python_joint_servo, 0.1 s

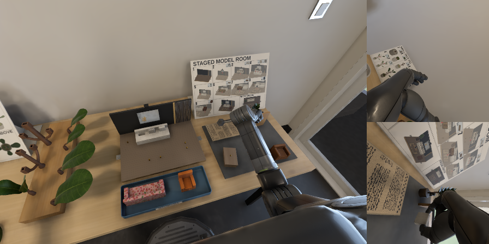R joints 13 18 0 91 -26 -82 15, 441 -468 47, -28 -51 -82, 88 -48 0, 13, tips 15 27 124, 15 67 125, 6 44 65, -10 41 58, -21 40 52. L joints -26 12 74 128 103 -51 44, 248 484 378, 81 -57 13, -57 -82 -4, 96, tips 15 12 123, 21 -106 124, 4 -106 125, -13 -107 122, -28 -104 102. Torso joints 371. Base. Head -14 50. Camera 64 -19 664, 62 -16 -77, -25 -97 0
right.servo_j([0.229, 0.319, -0.001, 1.589, -0.462, -1.434, 0.257])
right.gripper.move(0.013)
right.move_thumb(0.015, 0.027, 0.124)
right.move_index(0.015, 0.067, 0.125)
right.move_middle(0.006, 0.044, 0.065)
right.move_ring(-0.010, 0.041, 0.058)
right.move_little(-0.021, 0.040, 0.052)
left.servo_j([-0.459, 0.202, 1.288, 2.241, 1.805, -0.893, 0.761])
left.gripper.move(0.096)
left.move_thumb(0.015, 0.012, 0.123)
left.move_index(0.021, -0.106, 0.124)
left.move_middle(0.004, -0.106, 0.125)
left.move_ring(-0.013, -0.107, 0.122)
left.move_little(-0.028, -0.104, 0.102)
torso.move(0.371)
base.move(0.000, 0.000, 0.000)
head.move(-0.250, 0.879)

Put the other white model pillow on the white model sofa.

right.servo_j([0.197, 0.308, -0.076, 1.695, -0.446, -1.440, 0.175])
right.gripper.move(0.000)
right.move_thumb(0.016, 0.039, 0.121)
right.move_index(0.017, 0.056, 0.122)
right.move_middle(0.006, 0.044, 0.063)
right.move_ring(-0.010, 0.041, 0.057)
